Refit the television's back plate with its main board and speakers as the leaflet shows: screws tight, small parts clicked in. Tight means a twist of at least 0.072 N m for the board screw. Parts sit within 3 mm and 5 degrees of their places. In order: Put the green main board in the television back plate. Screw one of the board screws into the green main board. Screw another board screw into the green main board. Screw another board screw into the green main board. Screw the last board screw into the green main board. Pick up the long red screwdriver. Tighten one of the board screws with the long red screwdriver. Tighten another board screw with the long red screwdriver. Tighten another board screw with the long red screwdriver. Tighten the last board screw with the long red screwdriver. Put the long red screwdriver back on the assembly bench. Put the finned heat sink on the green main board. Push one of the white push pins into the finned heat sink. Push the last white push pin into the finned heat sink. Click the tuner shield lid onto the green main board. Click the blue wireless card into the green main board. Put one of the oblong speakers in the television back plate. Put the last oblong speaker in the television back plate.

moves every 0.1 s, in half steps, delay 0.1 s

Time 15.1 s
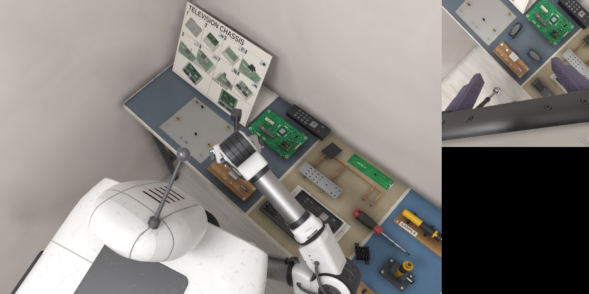C560 R485741387494588547598496521110e538728296

hold
B499502498
B496508492
B493516484
B489524475
B487531468
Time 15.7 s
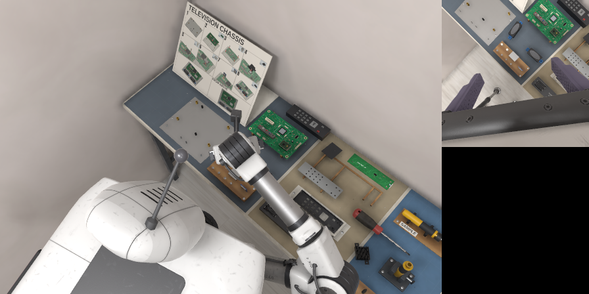C560 R484741386495588547598496519110e535728294

B484536462
B483540458
B481542456
B481543455
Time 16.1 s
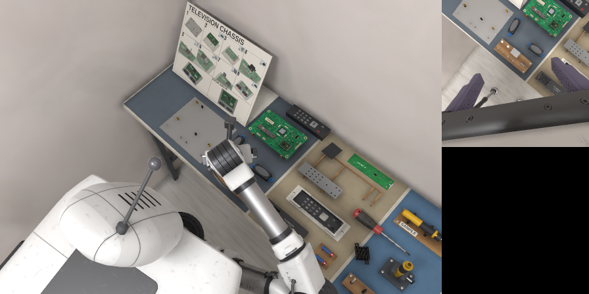C560 R480741381500588547600496509110e522728284

B482542456
B484540459
B485535464
B487528470
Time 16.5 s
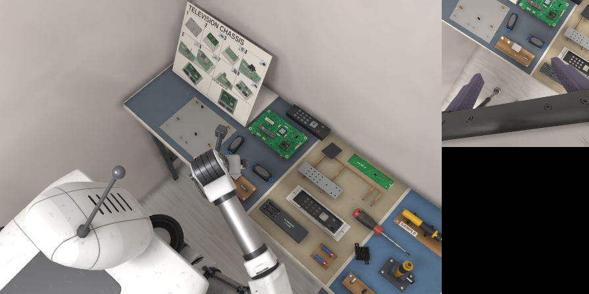C560 R475741376506588547600496497110e505728275

B490521478
B494513486
hold
hold
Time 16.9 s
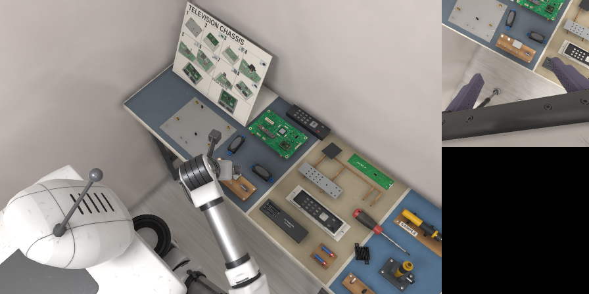C560 R471741373509588547599495490110e494728270

hold
hold
hold
hold
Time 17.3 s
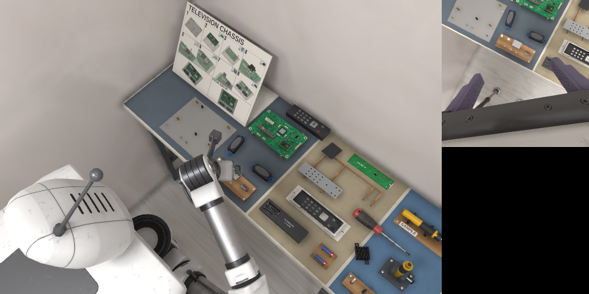C560 R472741373509588546599496490110e494728270

hold
R501500503
R505498508501494503500
R513494520503486507500e516514512
R522492536508476510500e525524523
